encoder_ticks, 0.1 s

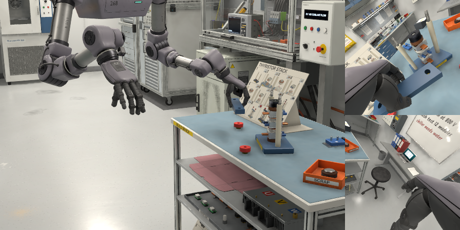R joints 7 24 114 20 -83 10, 502 -368 313, 0 0 -100, 100 0 0, 96, tips 15 -12 123, 26 105 124, 5 106 125, -16 106 122, -40 102 103. L joints -27 15 112 -18 -63 61, 312 407 151, 0 0 -100, -70 -72 0, 34, tips 15 -22 125, 23 -70 125, 5 -70 125, -12 -43 55, -28 -40 51. Torso joints 711. Base. Camera 1614 -1287 657, -69 68 -25, 71 71 -1
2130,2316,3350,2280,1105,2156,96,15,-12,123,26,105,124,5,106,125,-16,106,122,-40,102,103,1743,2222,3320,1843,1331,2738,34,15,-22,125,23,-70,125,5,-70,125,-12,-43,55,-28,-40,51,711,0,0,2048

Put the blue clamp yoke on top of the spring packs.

2131,2314,3348,2279,1105,2156,96,15,-12,123,26,105,124,5,106,125,-16,106,122,-40,102,103,1828,2201,3347,1856,1236,2674,19,20,-61,109,21,-50,119,5,-51,117,-12,-42,56,-27,-40,51,711,0,0,2048
